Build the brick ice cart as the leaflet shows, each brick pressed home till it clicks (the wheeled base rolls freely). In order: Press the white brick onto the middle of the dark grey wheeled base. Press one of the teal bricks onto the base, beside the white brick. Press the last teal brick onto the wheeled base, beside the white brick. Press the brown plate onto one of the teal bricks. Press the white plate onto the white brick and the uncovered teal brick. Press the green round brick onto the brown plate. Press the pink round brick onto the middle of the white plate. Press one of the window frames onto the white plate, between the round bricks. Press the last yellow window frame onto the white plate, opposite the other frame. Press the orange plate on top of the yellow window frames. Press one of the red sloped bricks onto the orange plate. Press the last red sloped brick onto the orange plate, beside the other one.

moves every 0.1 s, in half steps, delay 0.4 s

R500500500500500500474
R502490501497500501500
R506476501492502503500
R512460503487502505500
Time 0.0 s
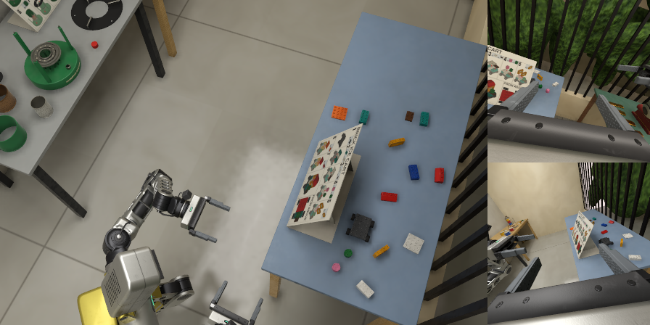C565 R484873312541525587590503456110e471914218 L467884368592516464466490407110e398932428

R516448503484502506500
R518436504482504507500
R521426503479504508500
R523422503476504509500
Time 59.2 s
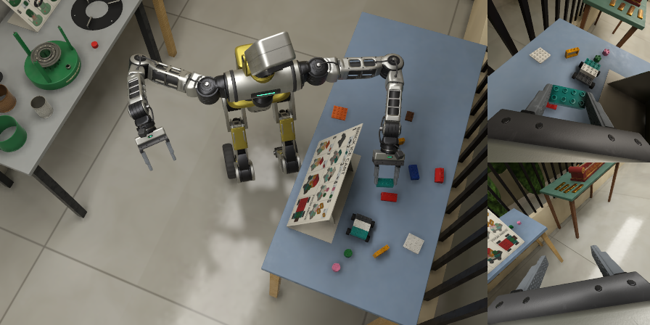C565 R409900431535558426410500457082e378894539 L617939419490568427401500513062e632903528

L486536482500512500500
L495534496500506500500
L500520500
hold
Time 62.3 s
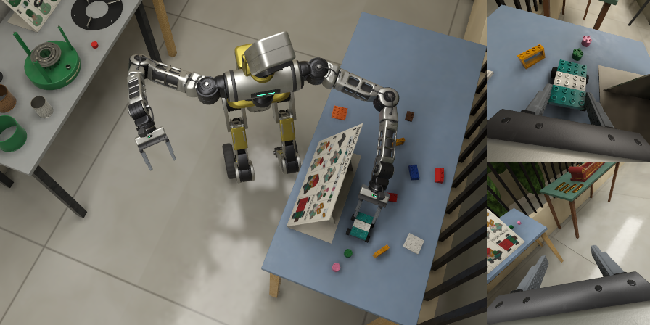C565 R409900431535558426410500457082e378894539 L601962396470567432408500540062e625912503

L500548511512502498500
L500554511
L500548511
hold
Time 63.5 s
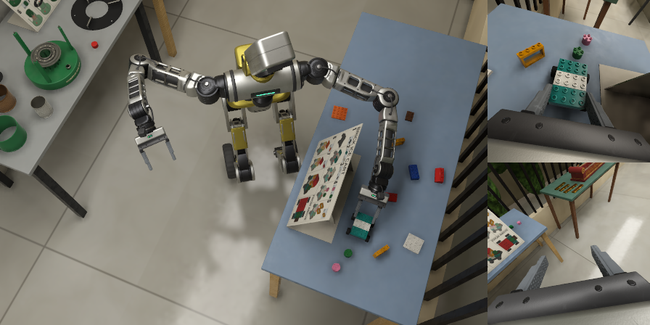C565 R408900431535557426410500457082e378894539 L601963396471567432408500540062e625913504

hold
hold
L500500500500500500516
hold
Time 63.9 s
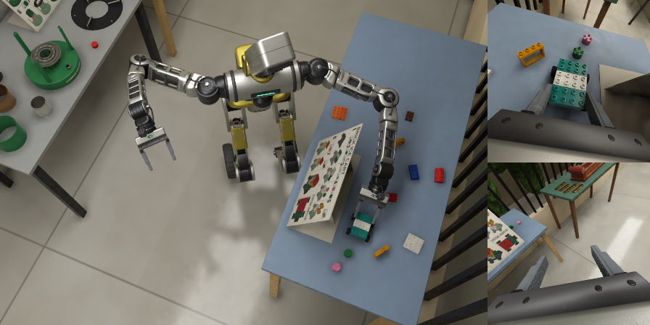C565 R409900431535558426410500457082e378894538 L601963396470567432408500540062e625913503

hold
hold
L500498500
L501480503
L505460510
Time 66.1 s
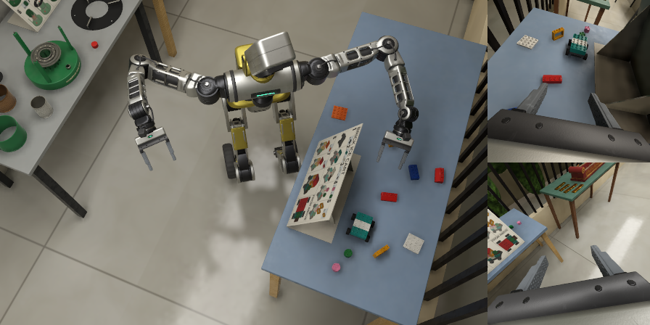C565 R409900431535558426410500457082e378894538 L629945450470563429408500538078e627897557

L549500594
L551504595497498501500
L550508593
L550514593
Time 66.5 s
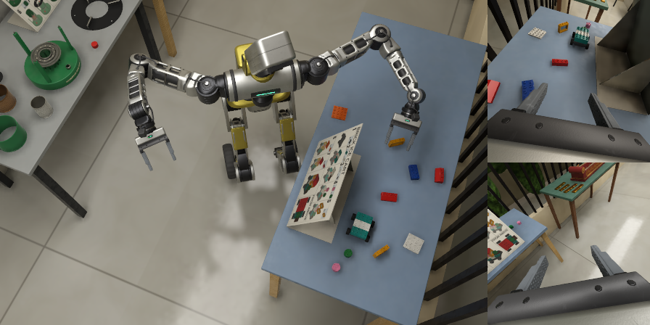C565 R409900431535558426410500457082e378893539 L641945472470562427407500538078e619897573

L550520593500500500500
L548524592497498501500e494520509
L548528590e501524503
Re499506497 L547534587497500501500e506526491
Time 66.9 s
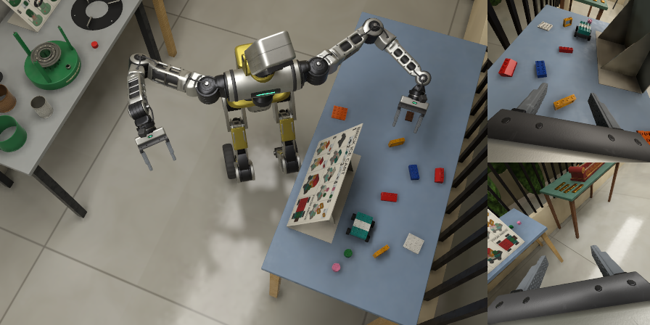C565 R409900431535558426410500457082e378893539 L652946493470560426407500537078e614898580

L543536581
L533540563
L522540543500498500500
L512538520
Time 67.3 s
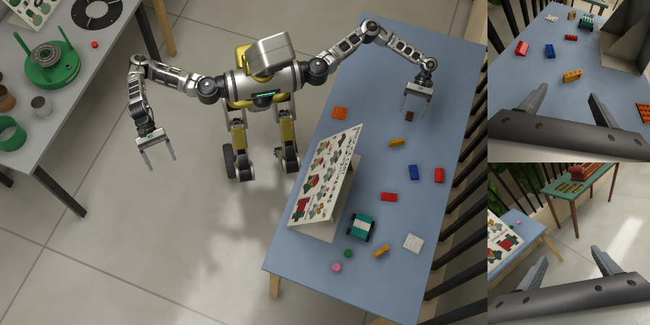C565 R409900431535558426410500457082e378894538 L662952512471559424407500536078e614903580

L504532506
L500520500
hold
hold
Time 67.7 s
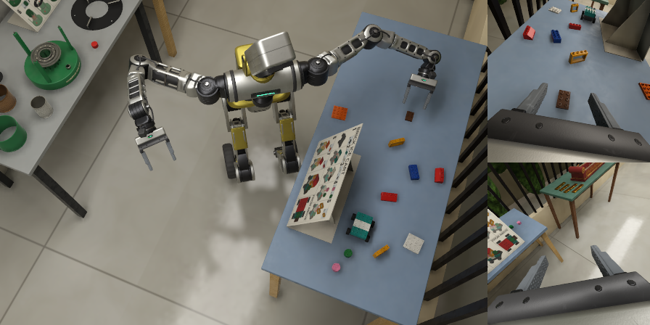C565 R409900431535558426410500457082e378894538 L668960524471557423407500536078e617907577

hold
L498510493500500500474
L497522486
L497528481
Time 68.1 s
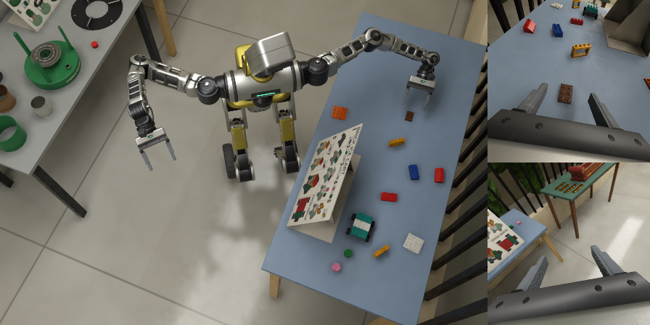C565 R409900431535558426410500457082e378894538 L669963525471557424407500536078e617908576

L495528485
L495526490
L498520493
L501516496
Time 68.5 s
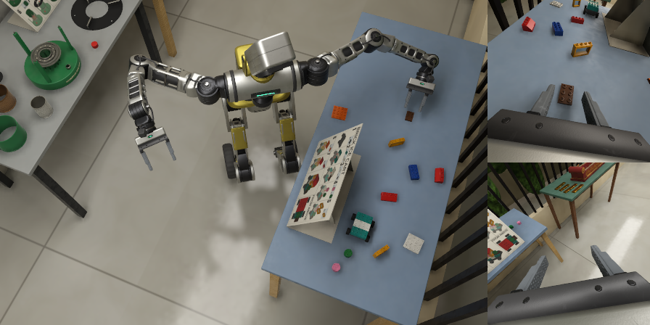C565 R409900431535558426410500457082e378894538 L668967522471557424407500536052e618910575

L501512498
L500506500
hold
hold
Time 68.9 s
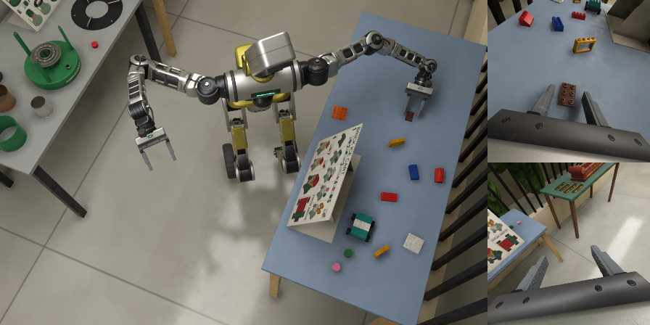C565 R409900431535558426410500457082e378894538 L668972521471557424407500536052e618912574

L500500500500500500460
L500500500500500500460
L500500500500500500460
L500500500500500500490
L500490500500500500490
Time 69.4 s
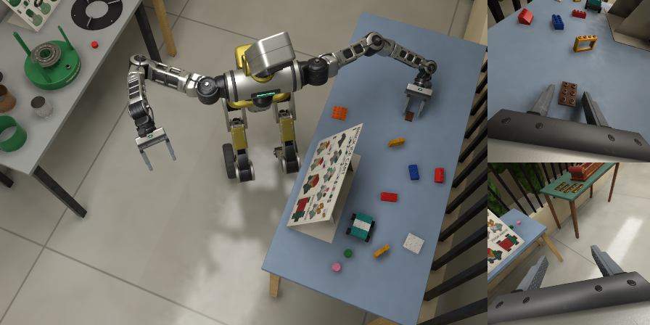C565 R409900431535558426410500457082e378894538 L668972521471557424407500536052e618912573

L500470500500500500490
L495450491
L487440478
L475444454
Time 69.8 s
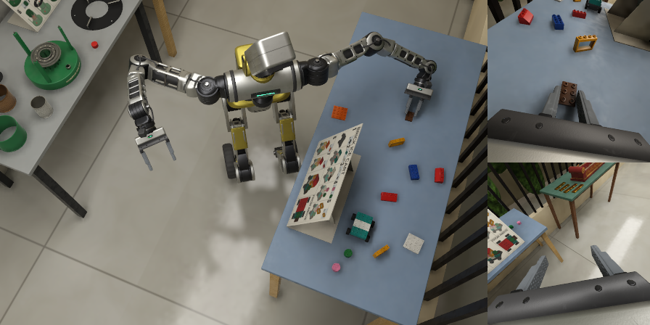C565 R409900431535558426410500457082e378894538 L668972521471557424407500536031e618912574

L461458429
L453472411
L451484406
L449490405500502500500e505498493
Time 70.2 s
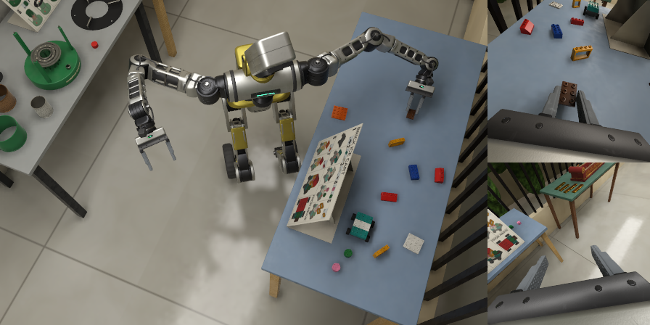C565 R409900431535558426410500457082e378894538 L666962517471558424407500536031e616906578

L449490405
L450490403
L449492405
L449492405
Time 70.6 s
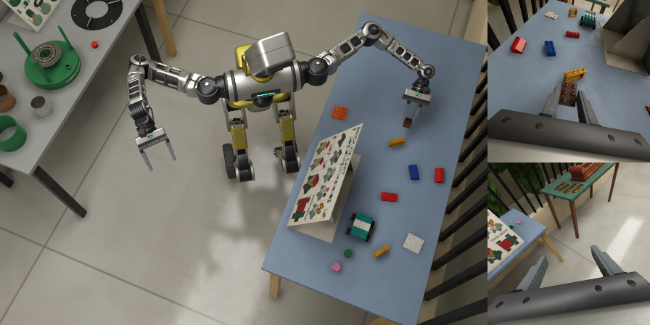C565 R409900431535558426409500457082e378894538 L656957499471558424407500536031e615903579

L449490405
L449490405500502500500
L449490405
L449490405
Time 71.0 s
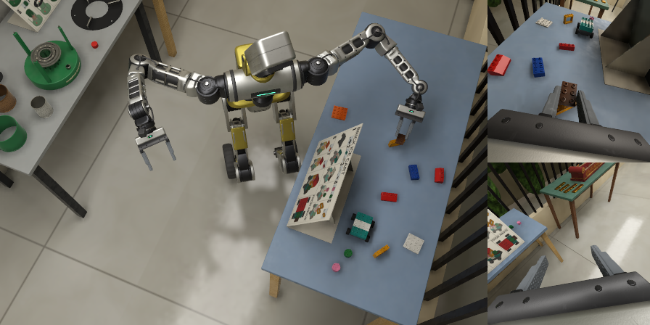C565 R409900431535558426410500457082e378894539 L645955478470558424407500537031e620901573

L451490406
L451490406
L449490405498502499500
L449490405
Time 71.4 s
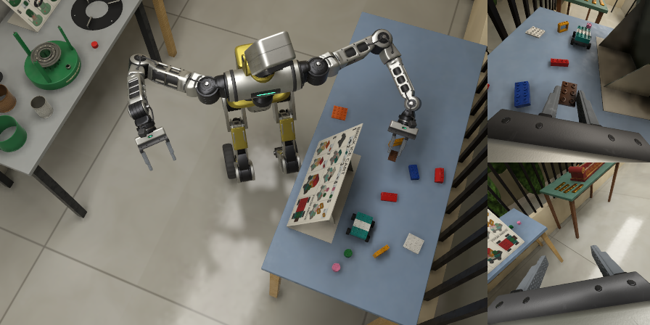C565 R409900431535558426410500457082e378894539 L635952458469558425407500538031e626900561

L452490404
L452490404
L449490405
L449490405500500500500
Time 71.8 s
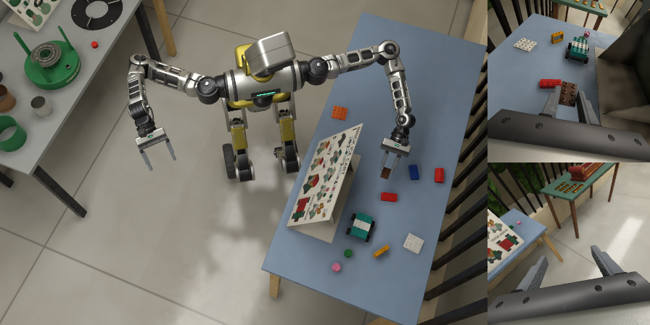C565 R409900431535558426410500457082e378894539 L624950437469558425408500538031e631901546

L449490405
L451492406e486498404
L451496406500500500500e479492406
L459502419
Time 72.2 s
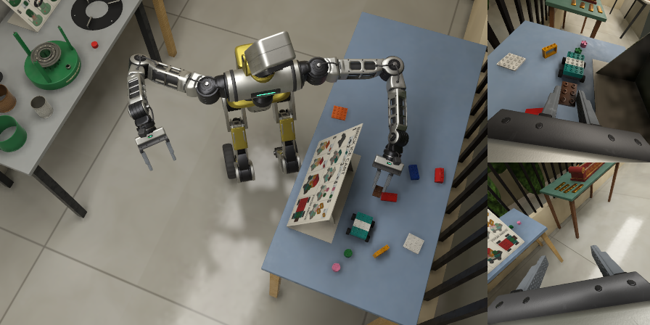C565 R409900431535558426410500457082e378894539 L613948417468558425408500539031e631903527

L468514440
L482524463
L493532484
L499526497
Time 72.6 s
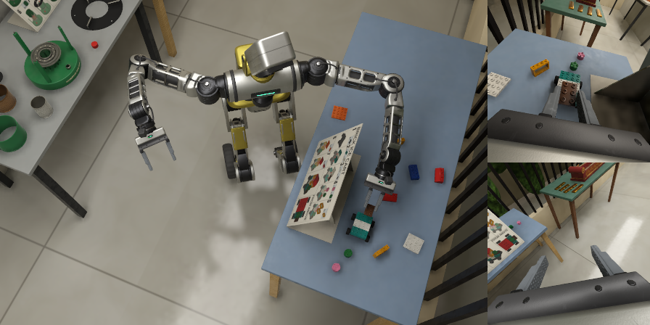C565 R409900431535558426410500457082e378895538 L602947397468558425408500539031e627903507

L500512500
L500504500500502500500
hold
hold
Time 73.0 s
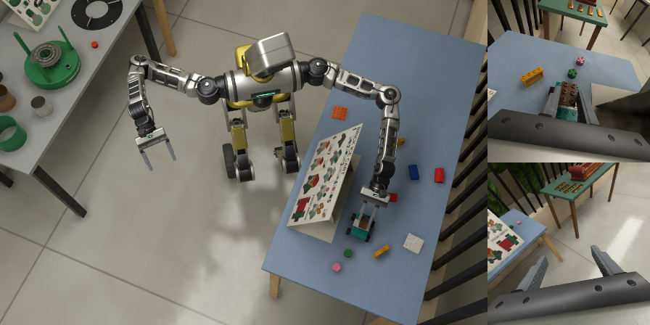C565 R409900431535558426410500457082e378894538 L599952390468558425408500539031e625906501

hold
hold
hold
L494500487
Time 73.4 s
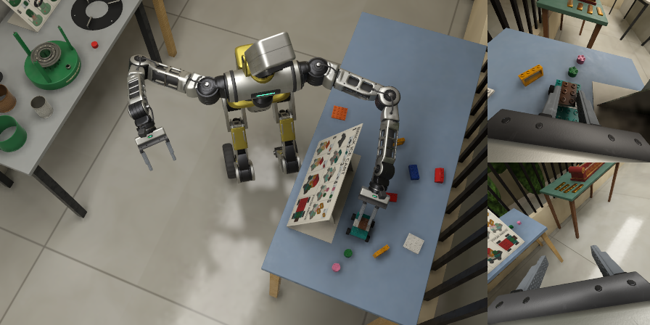C565 R409900431535558426410500457082e378894538 L599953390467558425408500540031e625906501

L489504474
L485506468
L485506468
L487508473
L492514482500498500500
L497514492
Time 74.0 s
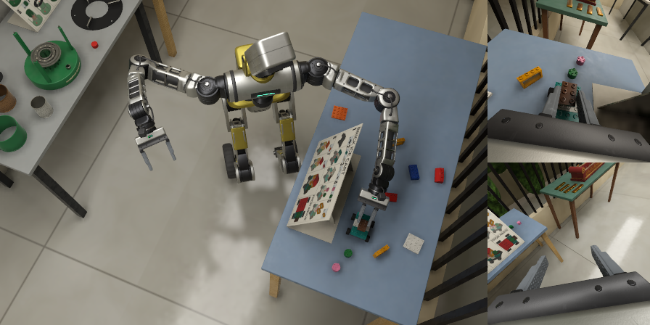C565 R409900431535558426410500457082e378894538 L597954386467558425408500540031e623907497

L499512497
L500510500
L500508500
L500506500
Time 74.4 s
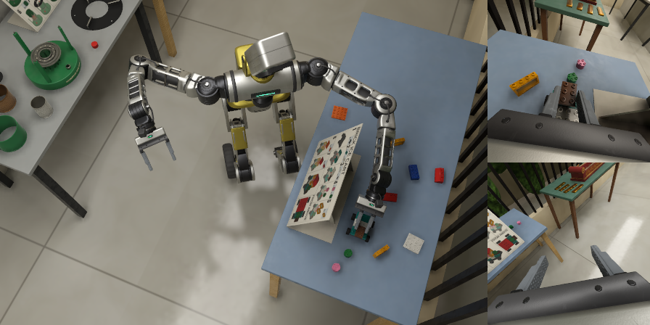C565 R409900431535558426410500457082e378894538 L595956382468558425408500539031e620908493

L500506500
L499506502
L499506502
hold
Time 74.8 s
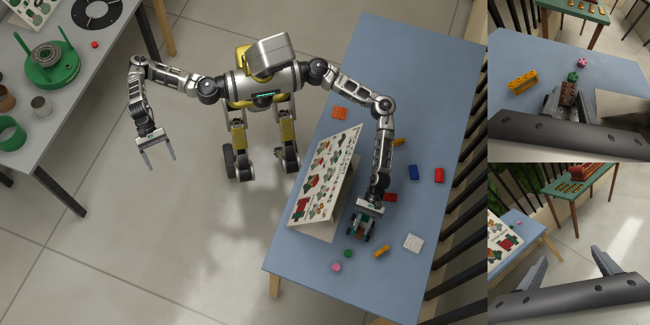C565 R409900431535558426410500457082e378894538 L595958381468558425408500539031e620909492

hold
L499510502
L501514503
L500522504504502500500
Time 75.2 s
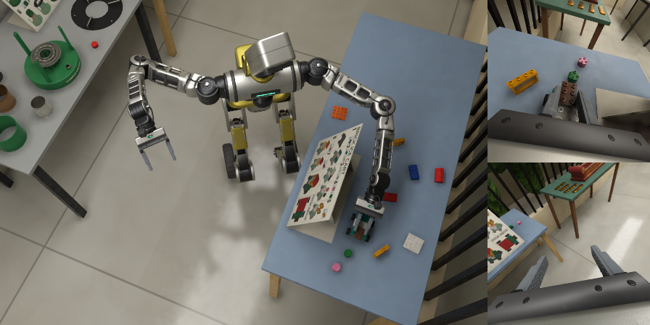C565 R409900431535558426410500457082e378894538 L595958382468557424408500539031e620910493

L500528504
L500528504505500498500
L500528506
hold
